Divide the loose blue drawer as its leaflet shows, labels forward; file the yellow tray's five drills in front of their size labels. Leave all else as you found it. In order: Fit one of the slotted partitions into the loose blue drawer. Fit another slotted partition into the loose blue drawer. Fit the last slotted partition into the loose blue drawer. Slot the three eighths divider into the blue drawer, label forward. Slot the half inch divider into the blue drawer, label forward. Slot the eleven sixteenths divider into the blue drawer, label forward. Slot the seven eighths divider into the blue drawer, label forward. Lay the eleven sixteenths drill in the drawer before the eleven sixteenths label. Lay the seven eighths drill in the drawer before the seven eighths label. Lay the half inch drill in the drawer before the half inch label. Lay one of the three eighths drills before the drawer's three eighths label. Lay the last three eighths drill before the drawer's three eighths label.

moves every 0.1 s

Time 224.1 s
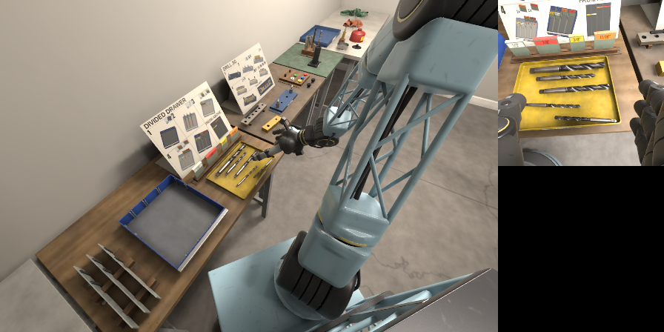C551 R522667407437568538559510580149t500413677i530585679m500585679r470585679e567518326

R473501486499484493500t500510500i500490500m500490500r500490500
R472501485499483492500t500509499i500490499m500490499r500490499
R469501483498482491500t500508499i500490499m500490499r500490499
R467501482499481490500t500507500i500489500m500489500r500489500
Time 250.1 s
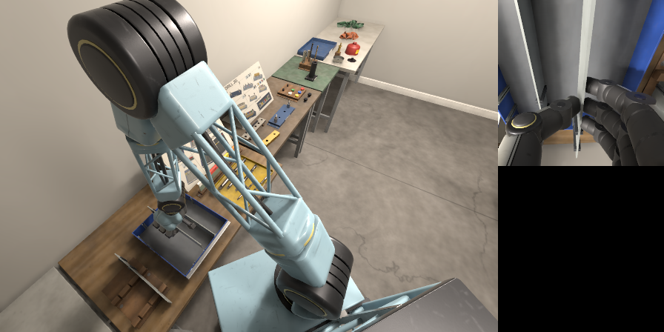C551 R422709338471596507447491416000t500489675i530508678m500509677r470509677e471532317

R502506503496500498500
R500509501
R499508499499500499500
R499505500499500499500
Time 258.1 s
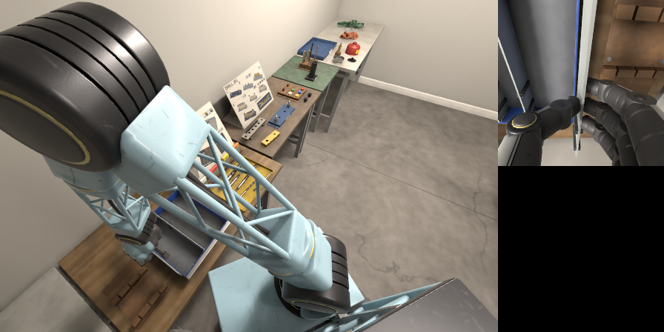C551 R408704314471595510447493415000t500489675i530509677m500509678r470509678e465529295

R518509532499500501500e502506530
R514515522e495510523
R507512511e494508512
Re497503502
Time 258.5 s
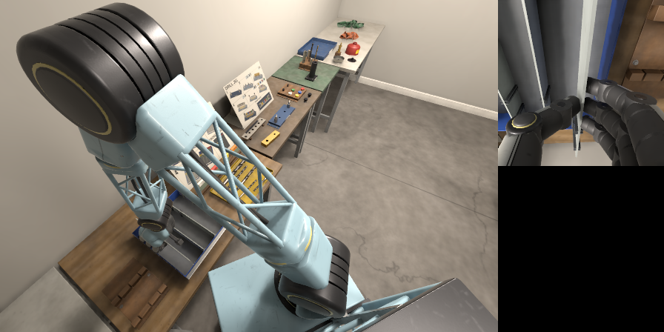C551 R413709324470595509447491415000t500489675i530509677m500509678r470509678e465532305

R501498500500500500500
hold
hold
R502500501498500500500
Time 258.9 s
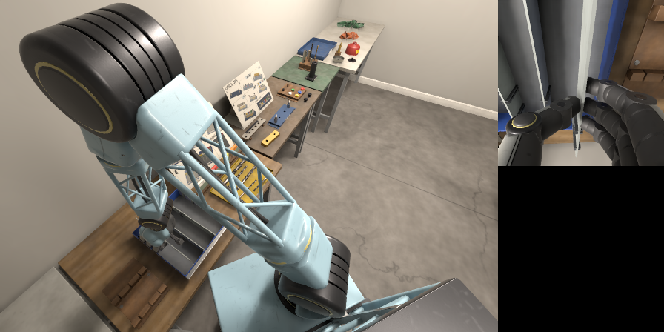C551 R413709324470595509447491415000t500489675i530509677m500509678r470509678e465532306

R504501502495499500500
R503505503495499499500
R501509502497500498500
R499509499
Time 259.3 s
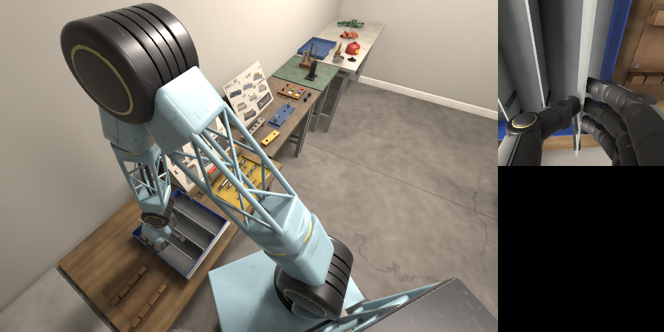C551 R414711325472596503448487416000t500489675i530509677m500509678r470509678e467535316

R499505500
R499502502
R498502501500500501500
R499504500501500502500
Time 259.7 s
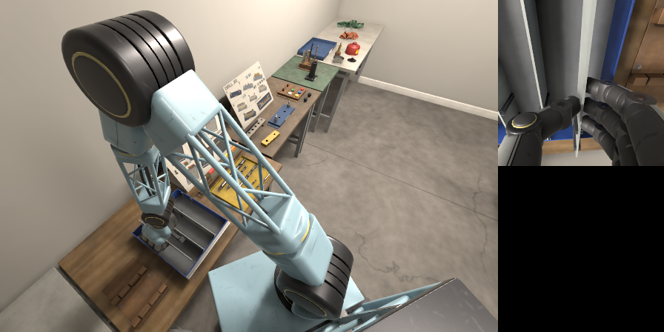C551 R413713325472596503448487416000t500489675i530508677m500509678r470509678e465536317

R502505499502500503500e487504483
R503505499502500502500e488503483
R503504498501500501500e492503490
Re496502495
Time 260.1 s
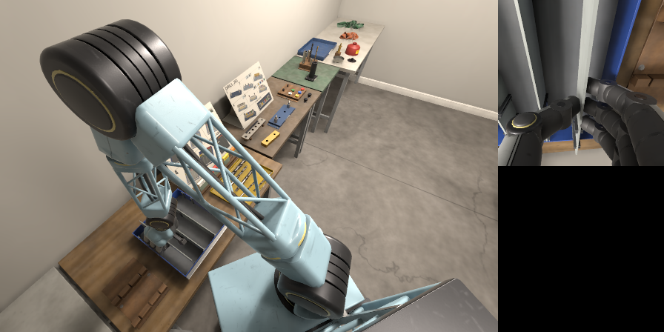C551 R414715325469595505448487415000t500489675i530508677m500509678r470509678e461538312

hold
hold
R504511499501500501500
R504521499502500502500t500525486i500488495m500485493r500486493
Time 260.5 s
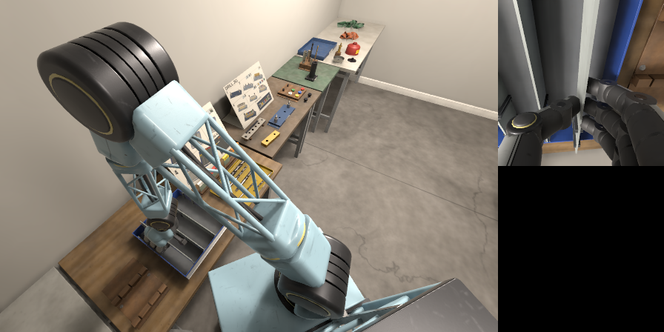C551 R413716325468595505448487416000t500489675i530508677m500509678r470509678e459539311

R504523498e477520493
R503519498501500501500
R503520498
hold
